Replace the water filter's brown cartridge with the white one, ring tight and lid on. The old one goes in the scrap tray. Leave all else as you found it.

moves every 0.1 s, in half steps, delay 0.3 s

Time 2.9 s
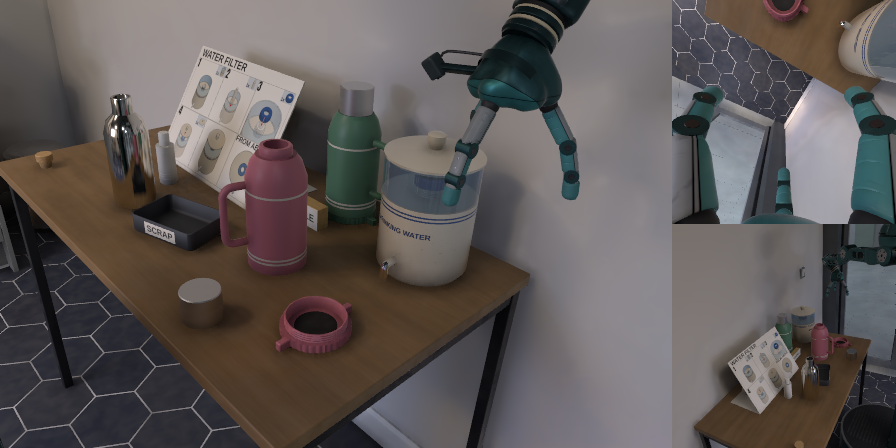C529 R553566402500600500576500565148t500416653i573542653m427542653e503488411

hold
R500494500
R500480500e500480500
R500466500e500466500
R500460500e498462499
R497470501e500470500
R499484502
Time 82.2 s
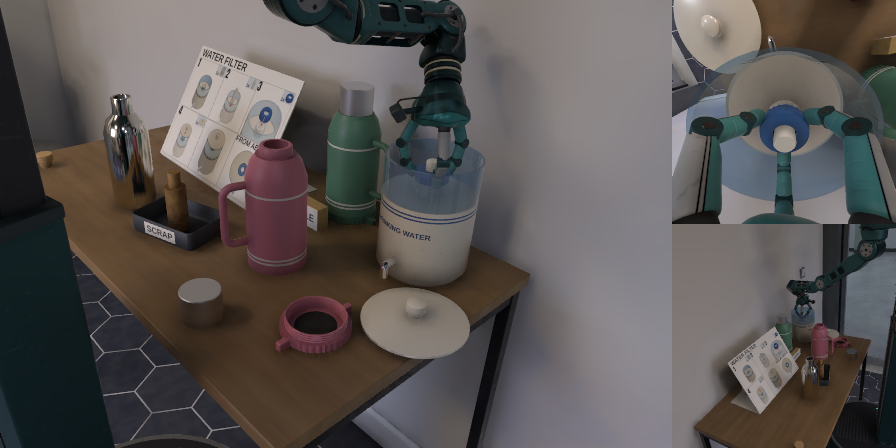C529 R548596471500600500501500600052t500467651i530517651m470517651e490523459

hold
R501502501t500519493i474486489m526485489
R503498503t500507498i491495497m509495497
R503496503500498500500t500499500i500500501m499500500
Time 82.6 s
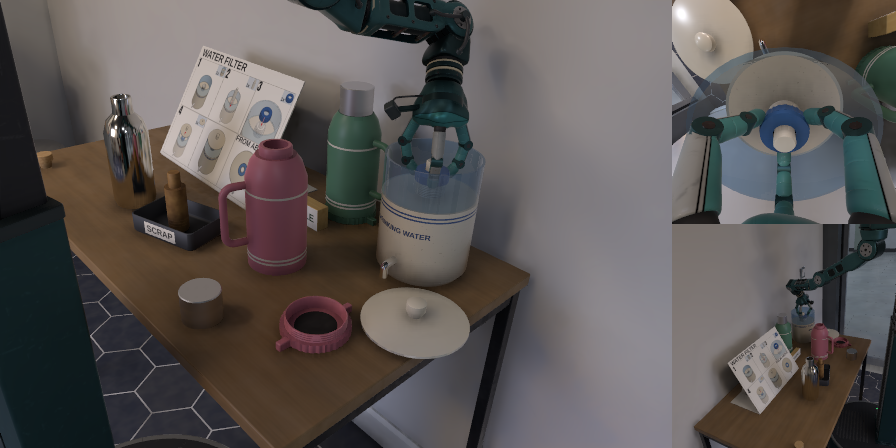C529 R548596471500600500513500599052t500467651i529517651m470518651e494517460

R503498503500492500500t500499500i501500500
R503498503500474500500t500499500i501501500m499501500
R501498501500452500500t500499500i501501500m498501500
R500500500503426500500t500496499i504502499m496502500
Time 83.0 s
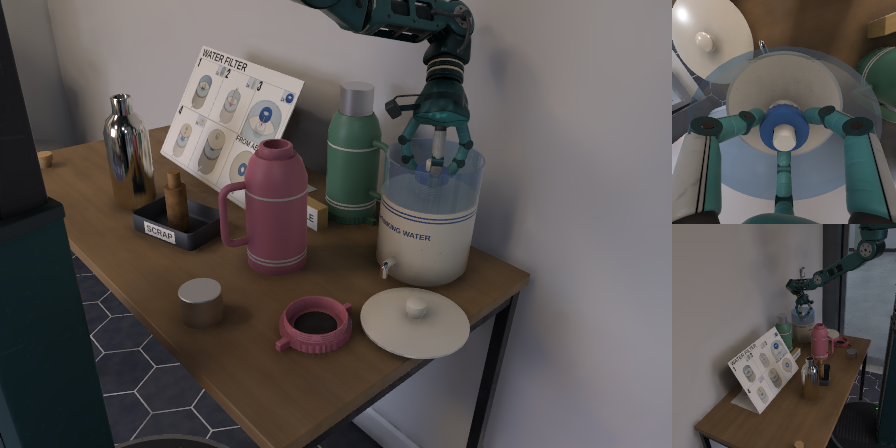C529 R548596471500600500512500599055t500465652i531518652m468518652e494517460

R500500500507408501500t500495500i505503500
R500502497511400506500t500495501m497502501
R501500496513400507500
R501500499510398507500
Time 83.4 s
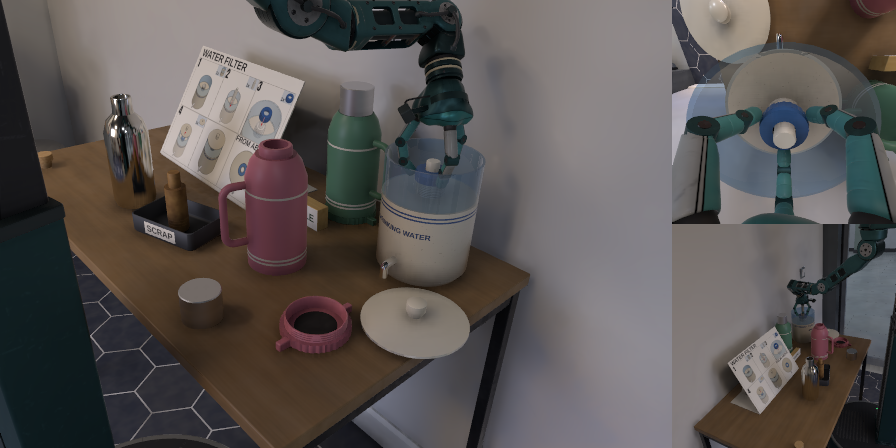C529 R548595471499600501471498596061t500461651i534519652m466520652e487527458

R500502500507398507500
R500502500503398506500t500501500
R500500500501402501500
R500500500499416499500
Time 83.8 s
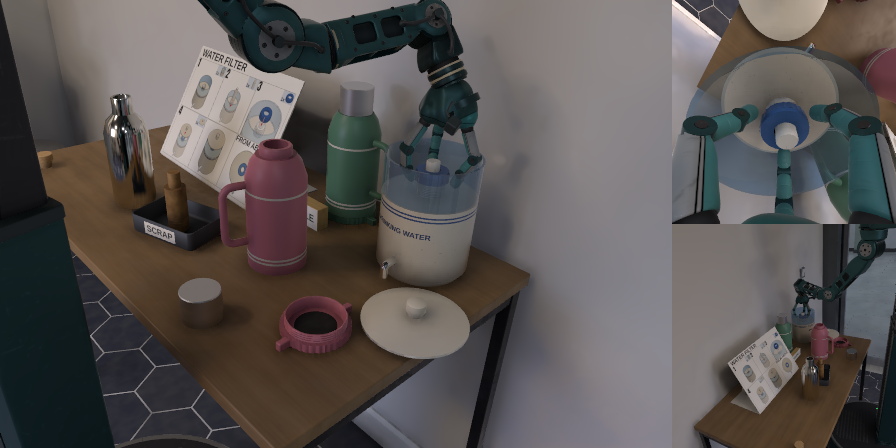C529 R548595471491599505415489551068t500457653i537521652m464521653e479537450

R500500500500436497500
R501500499501464499500
hold
R500500500
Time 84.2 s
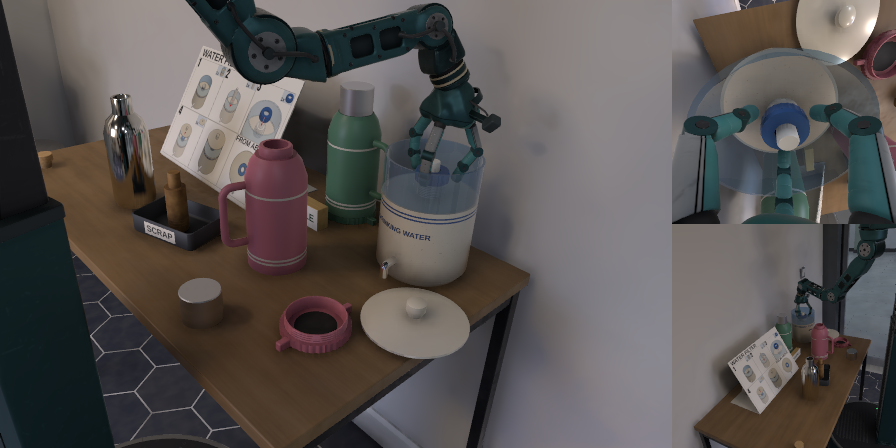C529 R548595471488599498401488489068t500458653i537521652m464521653e477540446

hold
hold
hold
Rt500506500i495497500m505497500
Rt500511500i491495500m509495500
